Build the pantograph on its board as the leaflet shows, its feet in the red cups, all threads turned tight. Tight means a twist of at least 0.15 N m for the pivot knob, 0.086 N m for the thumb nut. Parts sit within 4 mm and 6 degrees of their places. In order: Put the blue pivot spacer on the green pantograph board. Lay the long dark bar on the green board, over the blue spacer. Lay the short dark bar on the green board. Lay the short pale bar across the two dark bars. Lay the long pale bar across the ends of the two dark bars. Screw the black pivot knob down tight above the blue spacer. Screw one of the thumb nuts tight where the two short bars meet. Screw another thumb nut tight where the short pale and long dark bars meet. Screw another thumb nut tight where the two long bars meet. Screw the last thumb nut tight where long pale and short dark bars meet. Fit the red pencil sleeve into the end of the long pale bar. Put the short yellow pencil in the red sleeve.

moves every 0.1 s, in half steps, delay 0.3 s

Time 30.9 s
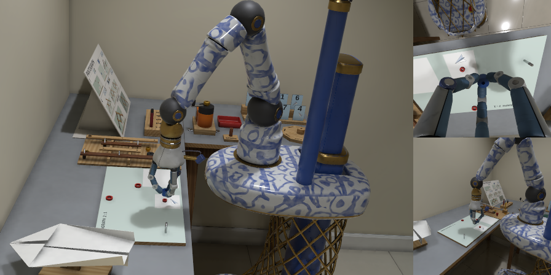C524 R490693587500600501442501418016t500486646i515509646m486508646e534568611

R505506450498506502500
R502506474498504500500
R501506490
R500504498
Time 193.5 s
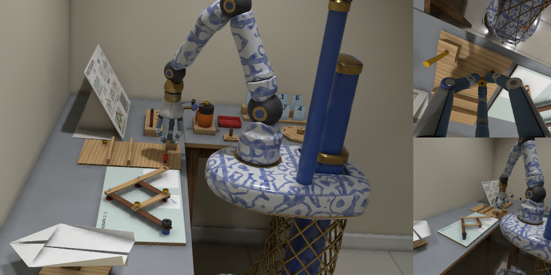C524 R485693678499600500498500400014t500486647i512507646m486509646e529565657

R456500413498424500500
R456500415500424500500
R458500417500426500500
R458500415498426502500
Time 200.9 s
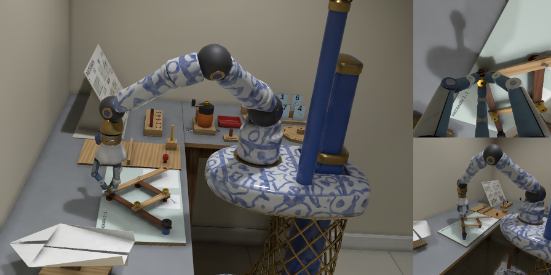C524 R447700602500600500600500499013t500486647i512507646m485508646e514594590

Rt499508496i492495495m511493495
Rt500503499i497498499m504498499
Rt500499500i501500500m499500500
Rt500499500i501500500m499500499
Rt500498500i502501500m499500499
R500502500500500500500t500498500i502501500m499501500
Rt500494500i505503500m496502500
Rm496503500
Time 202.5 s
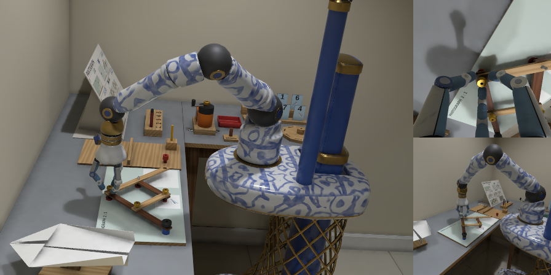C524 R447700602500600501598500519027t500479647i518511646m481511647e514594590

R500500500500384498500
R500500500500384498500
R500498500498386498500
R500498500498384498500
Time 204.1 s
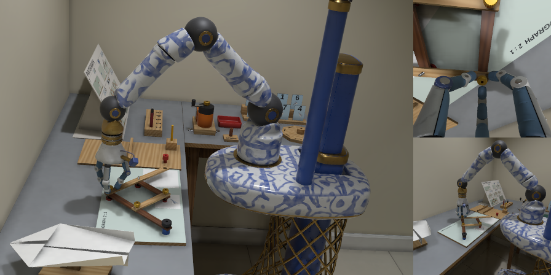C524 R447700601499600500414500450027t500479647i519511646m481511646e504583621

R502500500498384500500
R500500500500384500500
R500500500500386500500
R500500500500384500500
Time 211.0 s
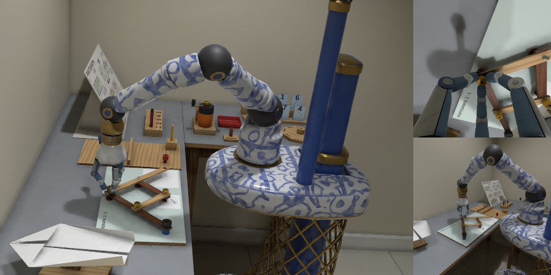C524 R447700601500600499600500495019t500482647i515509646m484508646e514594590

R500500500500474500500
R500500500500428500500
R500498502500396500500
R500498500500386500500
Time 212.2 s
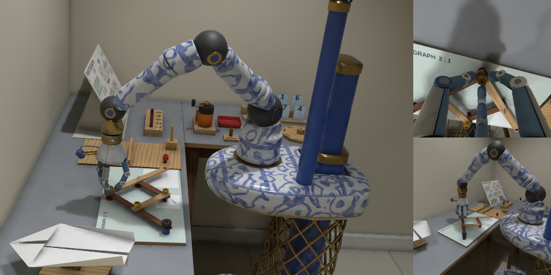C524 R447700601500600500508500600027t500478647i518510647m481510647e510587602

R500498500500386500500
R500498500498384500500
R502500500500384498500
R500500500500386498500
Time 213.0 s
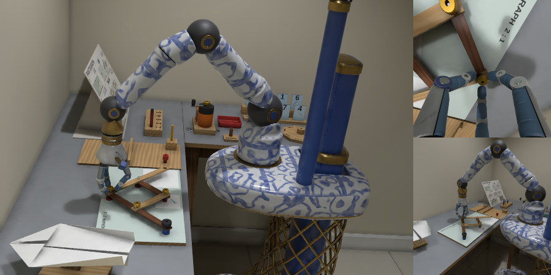C524 R447700601500600500400500491027t500478647i518510647m481510647e505584617

R500500500500384498500
R500498500498384500500
R500498500498384500500
R502500500500386500500
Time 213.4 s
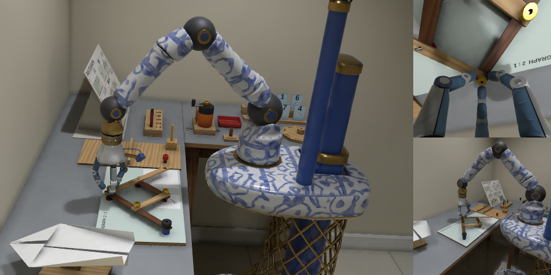C524 R447700601500600500442500418027t500478647i518510647m481510647e502584625

R500502500500384500500
R500500502500384500500
R500498500500386500500
R502500500500384500500
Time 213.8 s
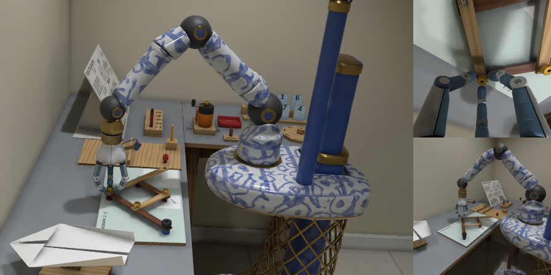C524 R447700601500600500525500403027t500478647i518510647m481510647e500585632

R500500500498384500500e490510529
R500500500498384500500
R500500500500386502500
R500500500500386502500
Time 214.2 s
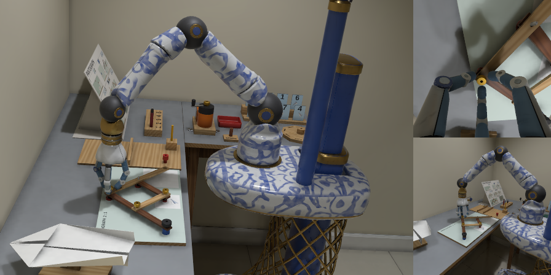C524 R447700601500600500590500457027t500478647i518510647m481510647e497587640

R500500500500410500500t500505500i495498500m505498500
R500500500500456500500
Rt500505500i495497500m506497500
Rt500505500i495497500m505497500
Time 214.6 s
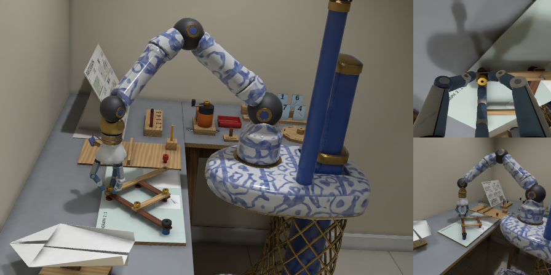C524 R447700601500600500591500541027t500478647i518510647m481510647e495590646

Rt500505500i499499500m505497500
Rt500504498i494496497m506497497
Rt500510494i486491491m514492491
Rt500516490i478487485m521488485
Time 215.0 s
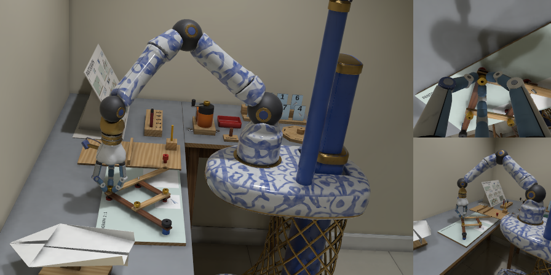C524 R447700601500600500582500558016t500484647i514508648m486508648e494591648

R500500500500514500500t500517490i478487485m521488485
R500500500500540500500t500516491
R500500500500570500500
R500500502500596500500i478490487
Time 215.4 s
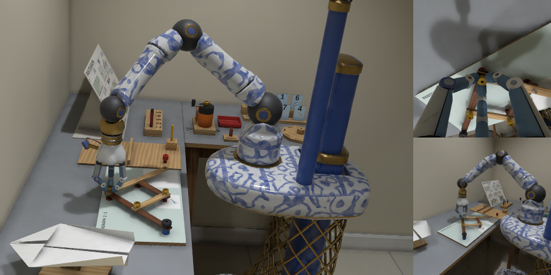C524 R447700601500600500582500557013t500485646i513507646m488507646e494591648

R500500502500610500500i477490486m519487487
R500500500500616500500
R500500500500616498500
R502500502500616498500
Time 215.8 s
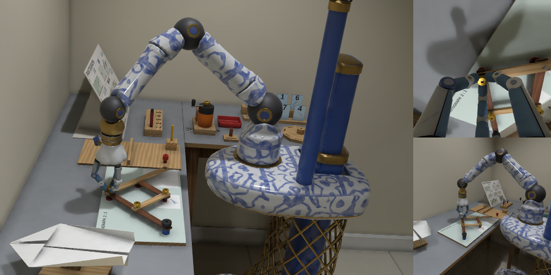C524 R447700601500600500600500503012t500486646i513506646m489508646e495589644

R502500502500616500500
R502500500500616500500
R502500500500616500500
R502500500500616498500
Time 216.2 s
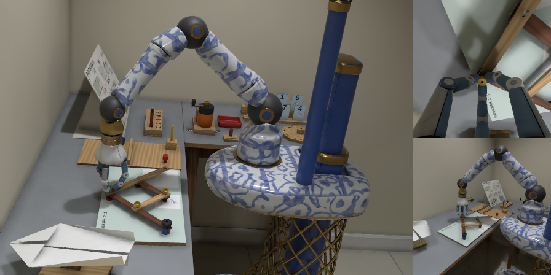C524 R447700601500600500566500425012t500486646i513507646m488507646e498586637

R502500500500616498500
R502500500502616498500
R502500500502614500500
R502500500500614500500
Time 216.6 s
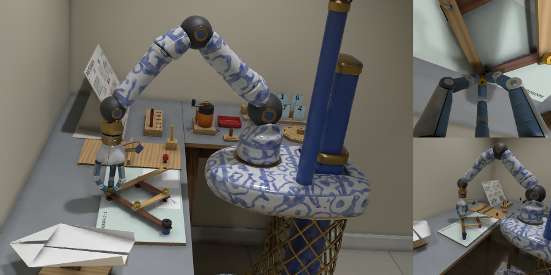C524 R447700601500600499485499401012t500486646i513507646m488507646e500584630

R502500500500614500500i478490487m520486486
R502500500500616500500
R502500500500616500500
R500500500500616500500
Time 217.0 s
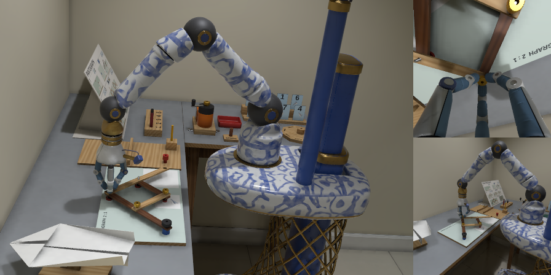C524 R447700601500600500416500446012t500486646i513507646m488507646e503584622

R500500500500616500500
R500500500500616500500
R500500500500616500500
R500500500502616500500
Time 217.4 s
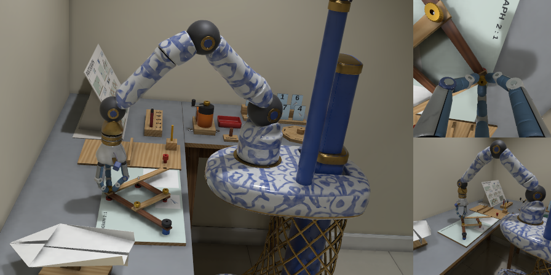C524 R447700601500600500405500530012t500486646i512508646m488507646e505584615

R500500500502616500500
R500500502500616502500
R500500502500608502500
R500500500500592500500
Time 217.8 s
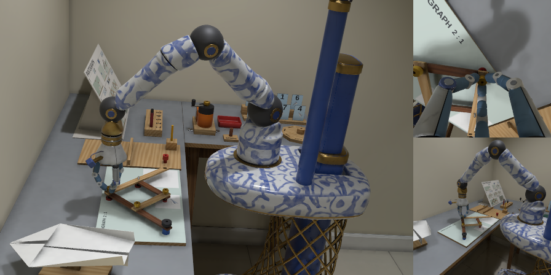C524 R447701601500600500462500592012t500486646i512508646m488507646e508586608

R500500500500580500500
R500498500500574500500
R500498502500568500500
R500500502500562500500
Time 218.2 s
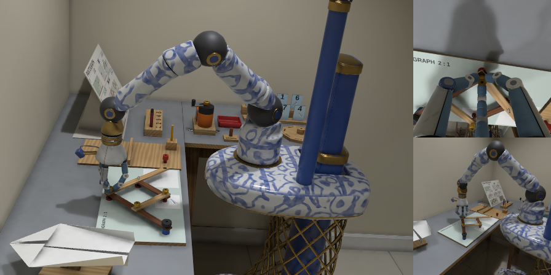C524 R447701601500600500535500593012t500485646i512507646m488507646e510588601

R500500502502556500500
R500498502502550500500
R500498502500546502500
R500500502500544502500e507510482
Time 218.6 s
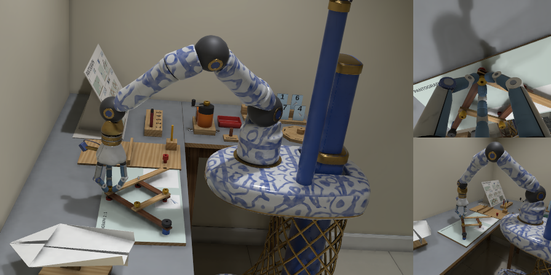C524 R447701601500600499576500565012t500485646i513506646m488507646e512590597

R500500502500540500500i477493486m518484486
R500498502500536500500
R500498502500536500500
R500500502500536500500i476494486m517482486
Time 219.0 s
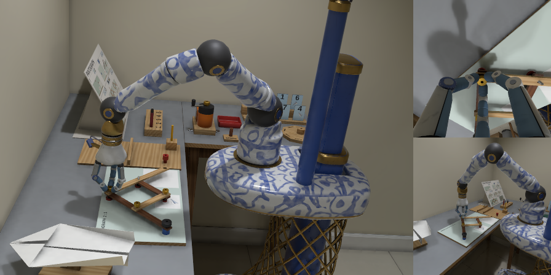C524 R447701601500600500593500536013t500485646i514505646m489509646e513592593

R500500502500534500500
R502498500500534500500i477497488m517480486
R500498500500526500500
R500498500500512500500t501516492i477500488m516478485
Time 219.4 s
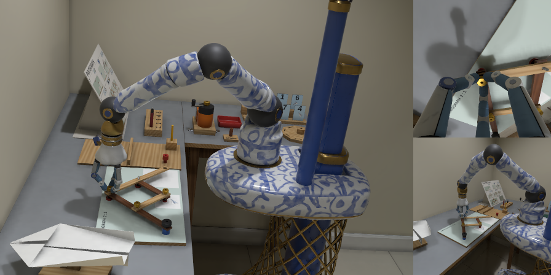C524 R447701601500600499599500510012t500486646i513504645m489510646e514594591

hold
Rt501516492i476501488m515476485
hold
Rt501516492i476502488m514475485
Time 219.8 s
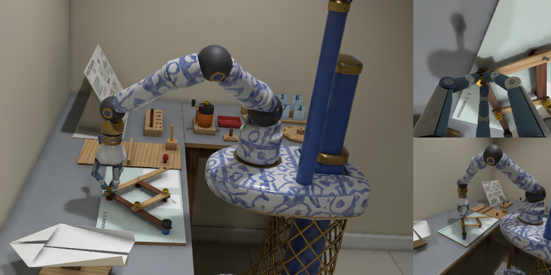C524 R447701602500600499600500495012t500486646i512503645m490511646e514594590

Rt501512494i483497491m514483488
Rt500505498i497495498m504494497
Rt500501499i507493501m500502500
R498500500t500500499i507494501m498502500
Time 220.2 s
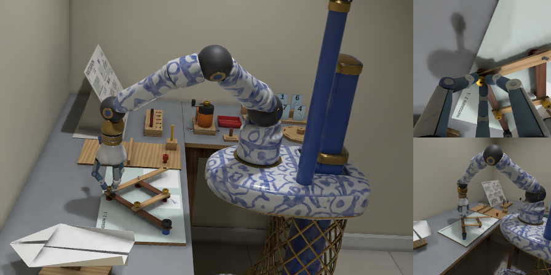C524 R447701601500600499600500496012t500485647i507511645m489509646e514594590

Rt500500499i506495500
Rt500499499i504496500m497501500
Rt500495500i507500500m493502500
Rt500493500i508503500m492501500
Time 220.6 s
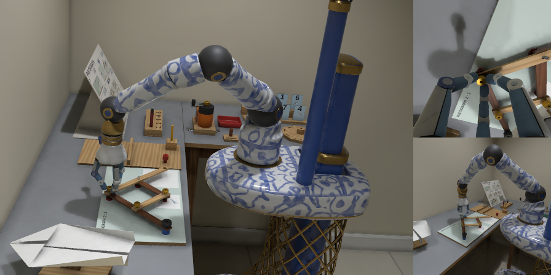C524 R447701601500600500600500495016t500483646i512509646m488512646e514594589

Rt500495501i506504501
Ri502504501m497499501
hold
Rm500499500
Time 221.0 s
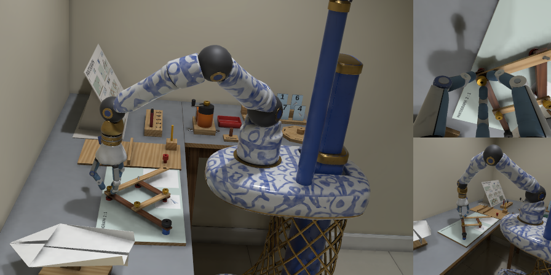C524 R447701601500600500600500495028t500477646i519508646m482513646e514594589

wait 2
R500486500
R500472504
R496464524504502498500
R491466549508502495500
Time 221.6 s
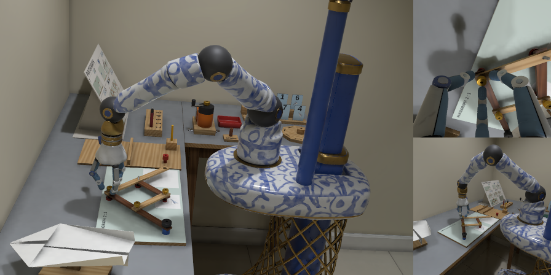C524 R447701601500600500600500495031t500476647i520512647m480512646e514594589

R483478577511500491500
R477492597513500489500
R477500605517502489500
R479500605519502487500
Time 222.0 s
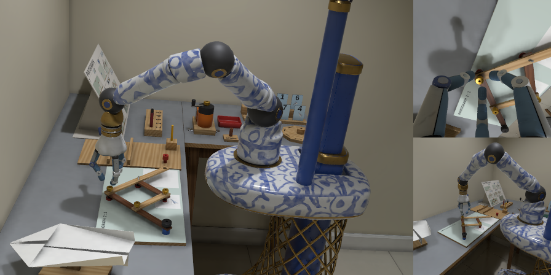C524 R446694607501600502600499494031t500476647i520512647m480512646e515592591

R479500605519502487500
R477500605519502487500
R477500603519502487500
R479500605519502487500
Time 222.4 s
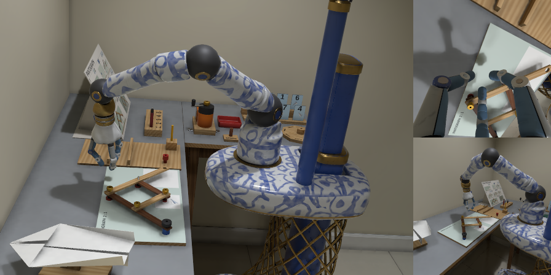C524 R441693629510599514599491493031t500476647i520512647m480512646e505597597

R479502605519502487500
R477502605521502487500
R477502603521500489500
R479500603519500489500
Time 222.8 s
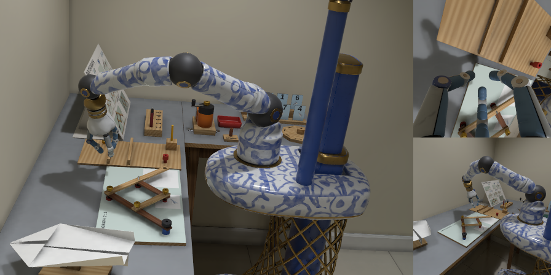C524 R437693652520594526598482490031t500476647i520512647m480512646e494606604

R479500605519502489500
R477502605519502489500
R479506597517500491500
R482510589513500491500
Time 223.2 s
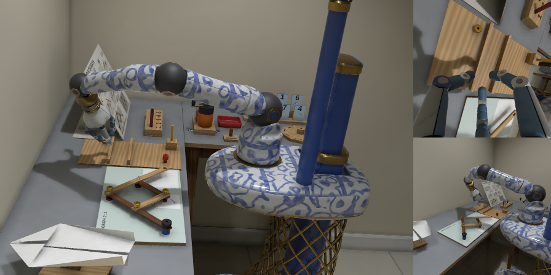C524 R432693675529587539596475485031t500476647i520512647m480512646e484617615

R488518563510500495500
R493524538506500496500
R497518514504500498500
R498512504
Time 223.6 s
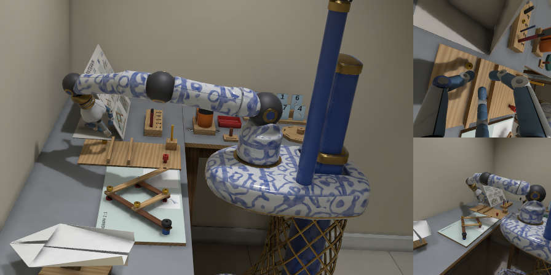C524 R428693696536579549593469481031t500476647i520512647m480512646e478630632

hold
hold
hold
R500510500
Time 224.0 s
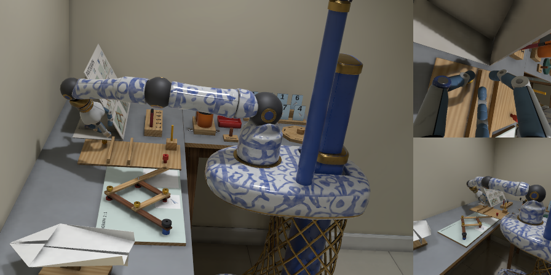C524 R427697701538577551592468479031t500476647i520512647m480512646e477636638

R500522500
R500530502
R500532500
R500530500
